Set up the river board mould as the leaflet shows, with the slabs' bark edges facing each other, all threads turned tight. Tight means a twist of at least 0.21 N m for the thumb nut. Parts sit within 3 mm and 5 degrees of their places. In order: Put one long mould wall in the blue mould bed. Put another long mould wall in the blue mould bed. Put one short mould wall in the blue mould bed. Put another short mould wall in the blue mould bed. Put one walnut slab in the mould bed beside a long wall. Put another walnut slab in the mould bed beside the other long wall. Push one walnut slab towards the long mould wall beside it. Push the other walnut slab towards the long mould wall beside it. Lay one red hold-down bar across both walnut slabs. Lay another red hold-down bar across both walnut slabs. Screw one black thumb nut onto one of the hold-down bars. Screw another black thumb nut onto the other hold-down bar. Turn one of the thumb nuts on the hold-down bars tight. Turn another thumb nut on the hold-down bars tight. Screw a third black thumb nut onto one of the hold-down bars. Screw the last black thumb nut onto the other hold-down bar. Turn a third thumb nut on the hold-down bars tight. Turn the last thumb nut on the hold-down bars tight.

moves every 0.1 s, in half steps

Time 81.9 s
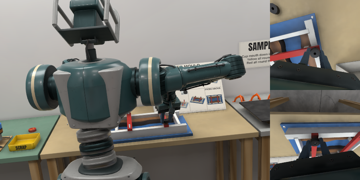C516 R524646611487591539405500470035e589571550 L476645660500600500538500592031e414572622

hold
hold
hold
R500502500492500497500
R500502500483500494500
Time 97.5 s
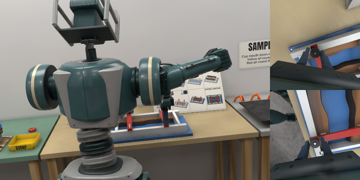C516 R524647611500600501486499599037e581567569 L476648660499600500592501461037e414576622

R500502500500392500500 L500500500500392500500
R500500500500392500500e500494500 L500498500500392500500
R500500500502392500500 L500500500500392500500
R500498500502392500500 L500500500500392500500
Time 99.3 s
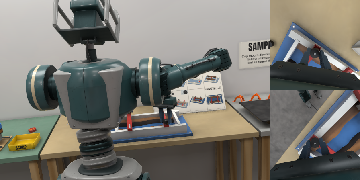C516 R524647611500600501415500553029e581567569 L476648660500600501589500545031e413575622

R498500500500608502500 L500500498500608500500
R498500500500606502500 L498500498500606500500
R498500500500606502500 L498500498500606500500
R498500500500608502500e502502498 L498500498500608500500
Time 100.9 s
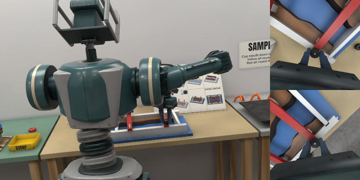C516 R524647611500600501579500439029e582569569 L476648660499600500407500464031e413578622

R496500498500608502500e502502498 L496498502500608500500
R496500498500608502500 L498498504500608498500
R496500498500608502500 L498498504500608498500
R496500498500608502500 L498498504500608498500
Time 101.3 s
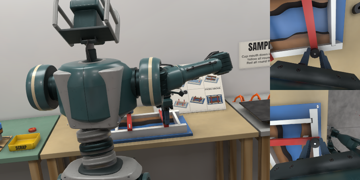C516 R524647611500600501512501401029e582570569 L476648660499600500408499540031e413579622

R496500498500608502500e502500498 L498498504500608498500
R494500499500584502500 L500498504500584498500
R494500501500542502500 L500498502500542498500
L500498502500512498500
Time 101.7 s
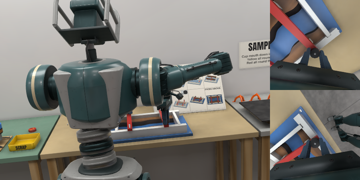C516 R524647611501600500465500406029e582571569 L476648660499600501437499578031e413579622

hold
hold
R496500500500500502510 L500498502500500498510
R496500500500500502508 L500498502500500498506
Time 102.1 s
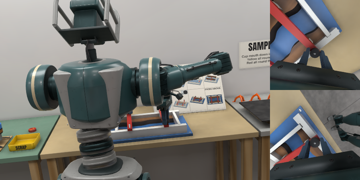C516 R524647611500600500465500406034e582571569 L476648660499600501438499578034e412579622

R498500500
L500500500500498500500
R500500500500476500500 L502500500500476500500
R500500500502434500500 L500500500500434500500
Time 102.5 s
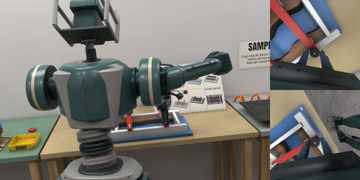C516 R524647611500600500476500403037e582571569 L476648660500600501429499570037e412579622

R500500500502404500500 L500500500500404500500
R500500500500392500500e498492502 L500500500500394500500
R500500500500392500500 L500500500500394500500
R500500500500392500500 L500500500500392500500
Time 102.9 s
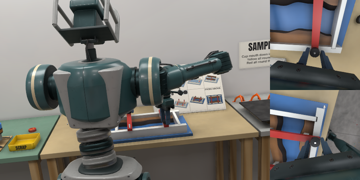C516 R524647611499600501551501414037e582570569 L476648660500600501400500501037e413579622

R500500500500394500500 L500500500500392500500
R500498500500392500500e498490502 L500500500500390500500
R500500500502392500500 L500500500500392500500
R500500500502390500500 L500500500500392500500e502490500
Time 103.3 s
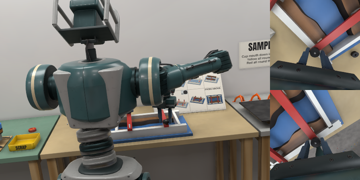C516 R524647611499600501597501475037e581569569 L476648660499600501429500430037e413579622

R502500498500392500500 L500500500500392500500
R502500500500392500500 L500500500500392500500
R500500500500394500500e500494500 L500500500500394500500
R500500500500392500500 L500500500500392500500
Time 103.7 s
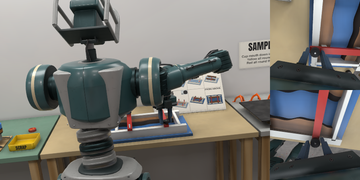C516 R524647611499600500586500551037e581569569 L476648660499600500499500400037e413577622

R500500500502392500500 L500500500500392500500
R500500500502392500500 L500500500500390500500
R500500500500394500500e498494502 L500500500500394500500
R500500500500394498500 L500500500500394500500
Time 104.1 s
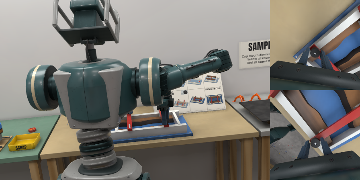C516 R524647611499600500525500597037e581568569 L476648660500600500570500429037e413577622

R500500502500390500500 L500500500500392500500
R500500500500390500500e498494502 L500500500500390500500
R500500500500392500500 L500498500500392500500
R500500500502392500500 L500498500500392500500
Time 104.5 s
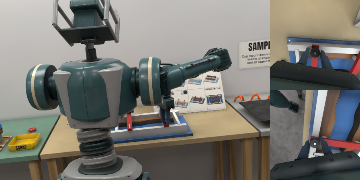C516 R524647611499600500448499586037e581567570 L476647660500600501600500500037e413576622

R500500500502394500500 L500500500500392502500
R500500500500394500500e500494500 L500502500500392502500
R500500500500414498500 L500500500500416500500
R500500500500456498500 L500500500500458500500
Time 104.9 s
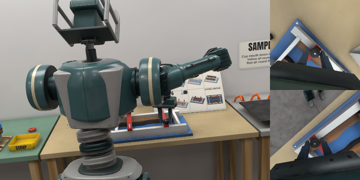C516 R524647611500600501407499536037e581567570 L476647660500600501579500561037e413575622

R500498500500488500500 L500500500500488500500
R500500500
L500500500
R500500500500502500463 L500500500500502500463
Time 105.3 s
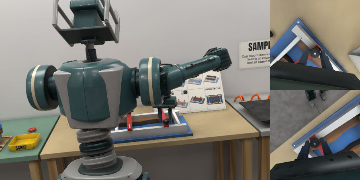C516 R524647611499600501406499535037e581567570 L476648660500600501578500563037e414575622

hold
R500500500500500500500 L500500500
hold
R498500500500524500500 L500500500500522500500
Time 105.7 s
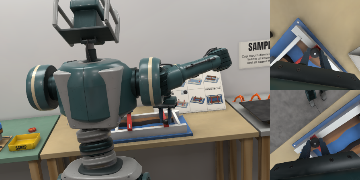C516 R524647611500600501407499536029e581567569 L476648660500600501579500561031e413575622

R498500500500568500500 L500500500500564500500
R498500500500600500500e498500502 L500500500500594500500
R498500500500612502500 L500500500500606500500
R498500500500614502500 L498500500500606500500
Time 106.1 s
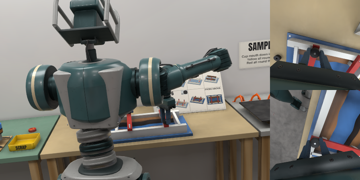C516 R524647611500600501452499588029e581567569 L476648660500600501600500499031e413576622

R498500500500612502500e500500500 L498500500500606500500
R498500500500614502500 L498500500500608500500
R498500500500614502500 L498500500500608500500
R498500500500614502500 L498500500500606500500
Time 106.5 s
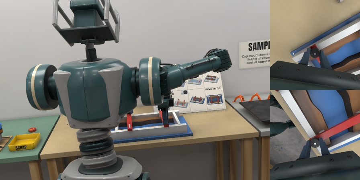C516 R524647611500600500532500595029e581568570 L476648660500600501571501429031e413577622

R498500500500612502500e503502496 L498500500500604500500
R498500500500614502500 L496500500500606500500
R498500498500612502500 L496500500500608500500
R498500498500612502500 L496500500500606500500
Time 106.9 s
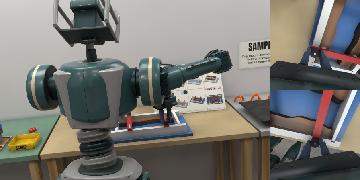C516 R524647611500600501591500542029e581569569 L476648660500600501501501400031e413578622

R498500498500612500500e500502500 L496500500500606500500
R498498498500614500500 L496500500500606500500
R498498498500612502500 L496498502500606500500
R498498498500614502500e500500500 L496498502500608500500e500494502
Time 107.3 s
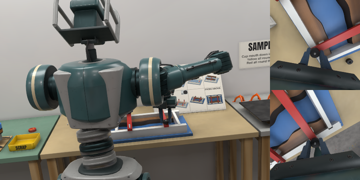C516 R524647611500600501592500462029e582570569 L476648660500600501431500428031e413579622

R496498498500612502500 L496498502500606500500
R496498498500614502500 L496498502500608500500
R496498498498612502500 L496498502500606500500
R496498498498592502500 L498498502500606500500
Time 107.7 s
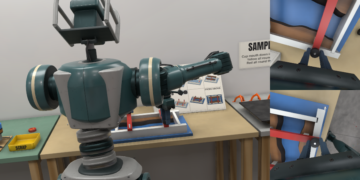C516 R524647611500600501538501408029e582570569 L476648660500600500400500496031e413578622

R496498500500550502500 L498498502502608500500
L498498502502586500500
L498498500500548500500
hold
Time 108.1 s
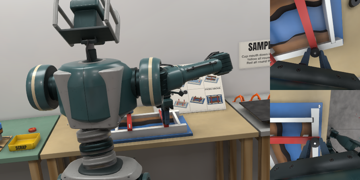C516 R524647611500600501528501404029e582571569 L476648660500600501410500543029e413579622

hold
hold
L498500500500534500500
L498500500500564500500
